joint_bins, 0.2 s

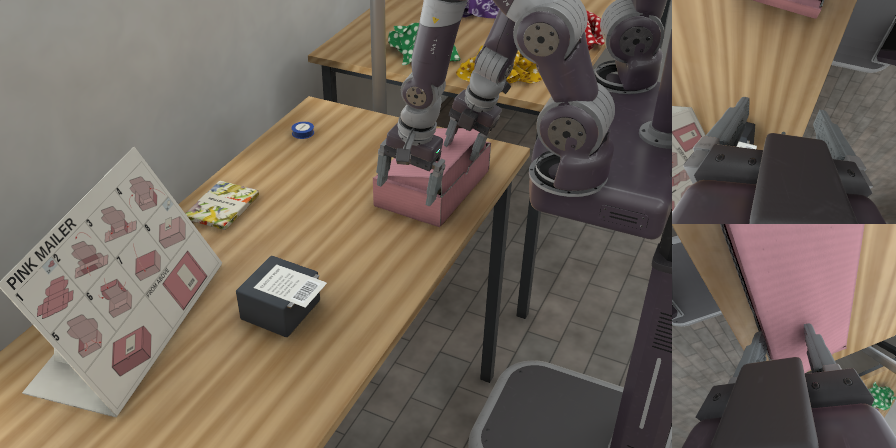R joints -22 -8 80 90 -63 8 -2, 360 -97 110, 27 -2 -96, 96 -6 28, 55. L joints 1 21 13 134 2 4 -94, 359 194 181, 14 0 -99, -99 1 -14, 94. Torso joints 776. Base. Camera -195 1378 1076, 42 -68 -60, -87 -49 -5

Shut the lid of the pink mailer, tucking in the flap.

132 181 61 163 145 119 109 190 128 128 128 128 128 128 129 255 128 128 128 128
